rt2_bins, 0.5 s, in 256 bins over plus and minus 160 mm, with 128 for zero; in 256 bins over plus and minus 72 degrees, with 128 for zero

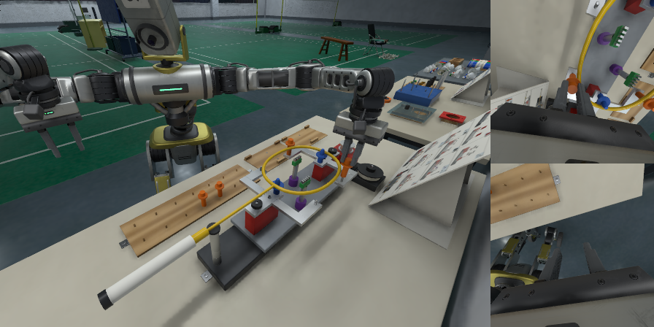R 329 -269 247, 0 0 -100, 43 -90 0, 42. L 509 458 210, 1 1 -100, -84 -54 -1, 17. Base. Camera 924 44 559, -78 22 -58, 26 97 1

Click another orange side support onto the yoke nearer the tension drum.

0 128 128 128 128 128 128 159 128 128 119 128 128 128 255 128 128 128
